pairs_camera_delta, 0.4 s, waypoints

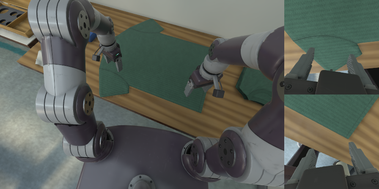R 229 -17 585, 0 47 88, 96 -24 13, 74. L -145 -157 722, 0 46 89, 75 59 -31, 74. Base. Head 8 62. Camera 684, 0 -47 -88

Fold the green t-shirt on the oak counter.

R: position x=+23 y=+15 z=+22 rotation rx=+0.3 ry=-4.3 rz=-8.9 grip=-7 | L: position x=-24 y=+32 z=-13 rotation rx=-0.4 ry=+5.9 rz=+11.9 grip=-7 | head pan=+0.4 tilt=-0.1
